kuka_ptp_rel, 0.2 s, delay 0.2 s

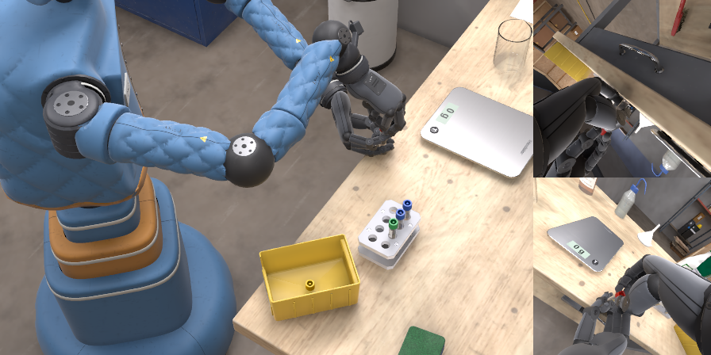R joints 96 33 -83 88 51 -98 91, 646 -236 81, 1 0 -100, 75 -66 1, 6, tips 14 34 122, 24 56 124, 6 58 125, -14 43 56. L joints 82 -7 -97 54 -3 2 -22, 658 -237 30, 88 -48 -3, 46 82 33, 0, tips 27 -50 119, 25 -60 123, 6 -32 81, -13 -49 118. Torso joints 304. Camera 315 -1375 1409, 5 62 -78, 98 -17 -7

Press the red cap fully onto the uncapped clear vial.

R: GRIP(0.0)
L: GRIP(0.2)
